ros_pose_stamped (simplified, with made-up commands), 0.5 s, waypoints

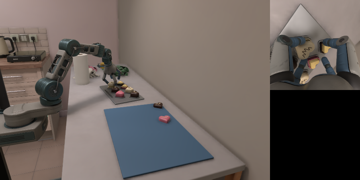R 655 363 77, 28 33 -90, 95 4 31, 75, tips 0 -50 157, 44 0 157, 0 43 156, -51 0 157. Base. Camera 394 -1010 517, 29 89 -35, 95 -30 1
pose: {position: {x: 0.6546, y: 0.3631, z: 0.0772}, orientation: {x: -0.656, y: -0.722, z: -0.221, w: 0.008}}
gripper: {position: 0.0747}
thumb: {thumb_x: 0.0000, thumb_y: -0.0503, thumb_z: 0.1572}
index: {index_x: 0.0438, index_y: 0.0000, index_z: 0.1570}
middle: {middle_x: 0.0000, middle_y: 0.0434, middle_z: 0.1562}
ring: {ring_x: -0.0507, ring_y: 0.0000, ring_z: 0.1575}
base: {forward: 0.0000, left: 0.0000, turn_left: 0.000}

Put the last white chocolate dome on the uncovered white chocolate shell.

pose: {position: {x: 0.6548, y: 0.3649, z: 0.0638}, orientation: {x: -0.656, y: -0.722, z: -0.222, w: 0.008}}
gripper: {position: 0.0599}
thumb: {thumb_x: 0.0000, thumb_y: -0.0461, thumb_z: 0.1566}
index: {index_x: 0.0435, index_y: 0.0000, index_z: 0.1570}
middle: {middle_x: 0.0000, middle_y: 0.0435, middle_z: 0.1566}
ring: {ring_x: -0.0441, ring_y: 0.0020, ring_z: 0.1565}
